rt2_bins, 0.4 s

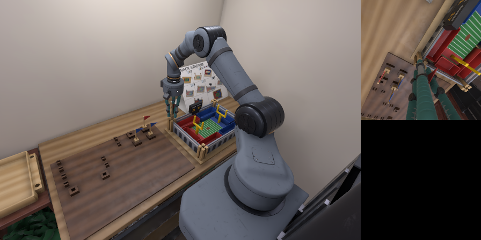R 609 -145 130, -1 0 -100, -25 -97 0, 25. Base. Camera -5 326 719, 59 -51 -63, -61 -79 6

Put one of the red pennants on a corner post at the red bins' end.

0 128 128 120 128 128 128 220 128 128 128
